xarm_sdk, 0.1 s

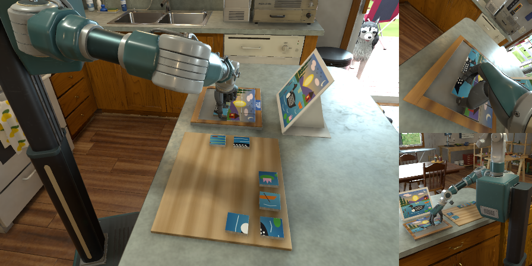R 523 -7 960, -1 0 -100, 34 94 0, 46, tips 15 14 125, 24 75 126, 6 75 125, -10 42 57, -22 41 52. Base. Camera 286 -835 1472, 15 80 -58, 98 -20 -2
arm.set_servo_cartesian([523.4, -6.7, 959.6, -179.8, -0.2, 159.9])
arm.set_gripper_position(407)
arm.move_thumb(14.7, 14.0, 124.7)
arm.move_index(24.0, 75.0, 125.7)
arm.move_middle(6.5, 75.0, 125.2)
arm.move_ring(-9.8, 42.2, 56.8)
arm.move_little(-21.9, 41.4, 51.6)
base.move(0.0, 0.0, 0.0)

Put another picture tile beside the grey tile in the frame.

arm.set_servo_cartesian([522.0, -7.1, 962.5, -184.9, -0.1, 159.6])
arm.set_gripper_position(420)
arm.move_thumb(14.7, 12.9, 124.7)
arm.move_index(24.1, 76.0, 125.7)
arm.move_middle(6.5, 75.9, 125.0)
arm.move_ring(-9.9, 41.8, 56.9)
arm.move_little(-21.8, 40.8, 52.7)
base.move(0.1, 0.0, 0.0)
